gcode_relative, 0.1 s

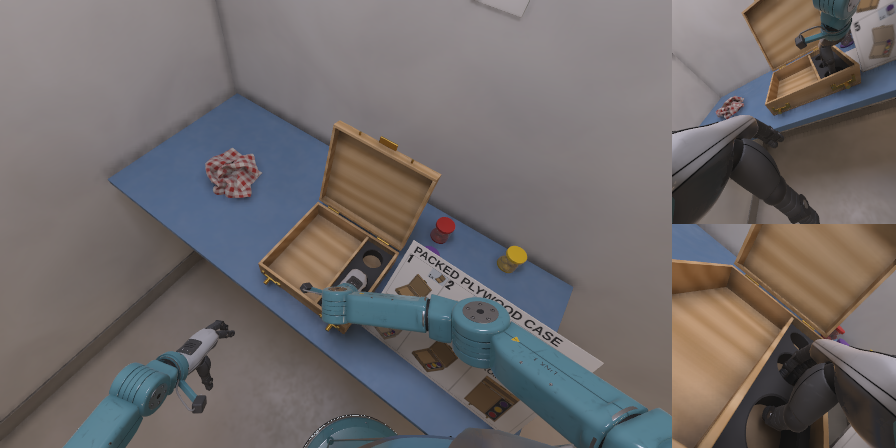R 499 -6 29, 8 5 -100, 67 -74 2, 45, tips 15 17 124, 21 76 125, 4 77 125. L 364 324 92, -9 -15 -98, -93 36 3, 96, tips 15 12 123, 21 -106 124, 4 -106 125. Base. Camera 165 136 922, 52 -14 -84, -17 -98 6

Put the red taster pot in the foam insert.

T1 G91 G1 X0.0 Y0.0 Z2.0 A0.0 B0.0 C0.0 S44.5
